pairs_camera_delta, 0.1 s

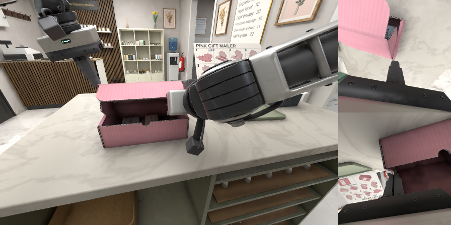R 37 -18 363, -16 3 99, -98 7 -16, 2. L -206 -87 359, 15 75 65, -97 23 -4, 0. Base. Head -12 27. Camera 1123, 0 -89 -45

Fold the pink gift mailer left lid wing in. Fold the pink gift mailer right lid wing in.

R: position x=+0 y=+0 z=+0 rotation rx=+0.2 ry=-0.1 rz=+0.2 grip=-2 | L: position x=+33 y=-6 z=+28 rotation rx=-3.4 ry=+0.6 rz=-1.1 | base forward=+0 left=+0 turn_left=+0.0
